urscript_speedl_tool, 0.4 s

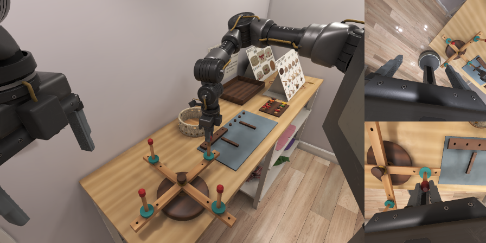R 84 537 638, 0 100 0, 46 0 89, 21. L -179 201 177, 0 100 0, 28 0 96, 110. Camera 1552, -3 58 82, 100 5 0

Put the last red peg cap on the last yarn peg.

speedl(in_tool([-0.001, -0.002, 0.001, 0.00, 0.00, 0.00]), a=5) # right
rq_move(176) # right
speedl(in_tool([0.000, 0.000, 0.000, 0.00, 0.00, 0.00]), a=5) # left
rq_move(0) # left
